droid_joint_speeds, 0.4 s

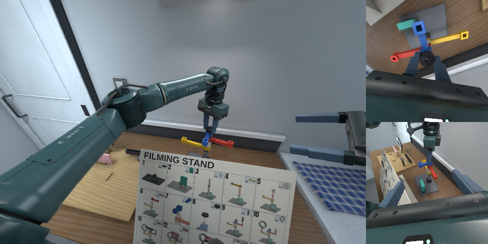R joints 29 45 11 126 -83 82 -26, 417 -207 351, 47 80 -37, 88 -42 21, 110. L joints 97 2 -85 53 -87 98 -167, 560 4 234, 0 0 -100, 62 78 0, 32. Torso joints 491. Base. Camera 116 20 531, 83 19 -53, 22 -97 0

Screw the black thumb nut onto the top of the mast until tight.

[0.00, 0.00, 0.01, 0.00, 0.00, 0.00, 0.00, 0.00, 0.00, 0.00, 0.00, 0.00, 0.01, 0.01, -0.01, 0.57, 0.000, 0.000, 0.000, 0.000]
